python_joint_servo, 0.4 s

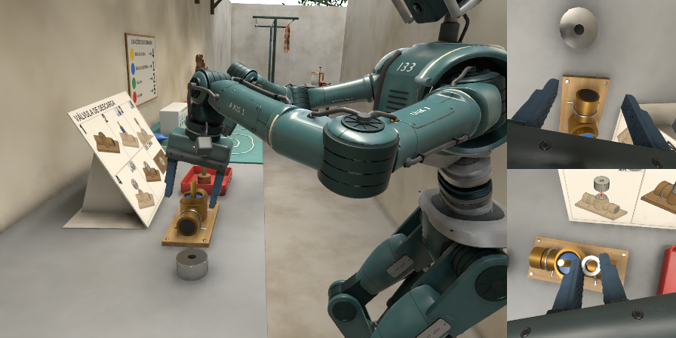R joints 74 8 -67 82 -129 83 38, 572 58 959, 47 25 -85, 47 -88 0, 20. L joints 76 49 -70 96 75 -90 -44, 529 251 932, 20 -4 -98, 98 5 20, 76. Torso joints 355. Base. Camera 332 897 1203, 11 -95 -31, -99 -13 3
right.servo_j([1.293, 0.137, -1.170, 1.432, -2.259, 1.441, 0.664])
right.gripper.move(0.020)
left.servo_j([1.333, 0.861, -1.226, 1.677, 1.318, -1.574, -0.761])
left.gripper.move(0.076)
torso.move(0.355)
base.move(0.000, 0.000, 0.000)

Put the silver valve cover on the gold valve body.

right.servo_j([1.290, 0.024, -1.203, 1.336, -2.272, 1.382, 0.624])
right.gripper.move(0.000)
left.servo_j([1.281, 0.873, -1.211, 1.582, 1.345, -1.642, -0.056])
